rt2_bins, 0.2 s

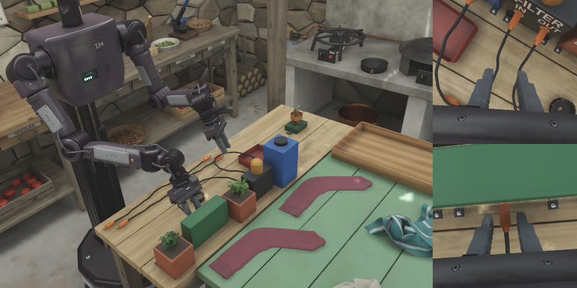R 631 -42 57, 38 -1 -93, -2 -100 0, 30. L 543 232 148, 35 15 -92, 41 -91 1, 30. Base. Camera 1421 -708 1014, -59 60 -55, 74 67 -7

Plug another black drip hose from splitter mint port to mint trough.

0 119 129 141 128 129 126 186 125 125 125 126 125 138 186 128 128 128
